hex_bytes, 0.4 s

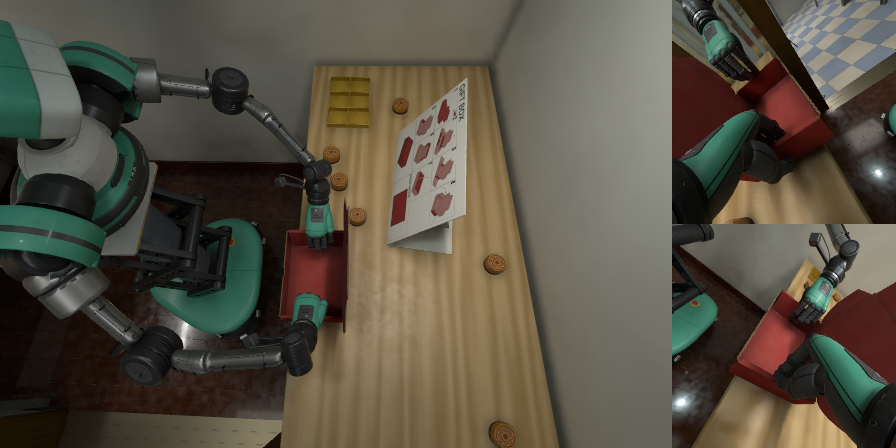R -102 899 140, 1 100 0, 7 0 100, 0, tips 14 39 125, 21 47 125, 4 49 124, -13 47 122, -28 49 109. L -91 953 369, 0 100 -7, 3 7 100, 19, tips 15 -31 123, 20 -65 125, 4 -66 125, -12 -65 122, -28 -61 109. Base. Camera 1758, -3 92 40, 100 3 0

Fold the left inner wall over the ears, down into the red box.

800800800800800800FFF8008008008008008008008008008008008008008008008008008008758097F2FFF8017C47E38038247F78078187F6800800800800800800800800800
